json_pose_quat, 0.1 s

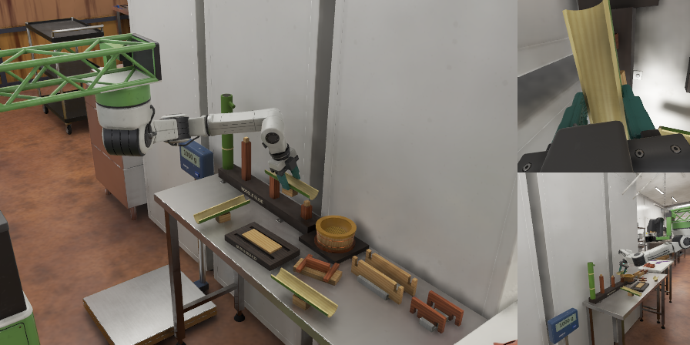R 906 -10 174, 38 0 -92, -92 -11 -38, 47. Camera -197 -1295 1048, 54 72 -45, 80 -60 1
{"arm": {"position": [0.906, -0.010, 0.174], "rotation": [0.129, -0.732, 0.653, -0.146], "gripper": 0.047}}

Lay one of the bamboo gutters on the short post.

{"arm": {"position": [0.933, -0.050, 0.175], "rotation": [0.119, -0.688, 0.698, -0.160], "gripper": 0.036}}
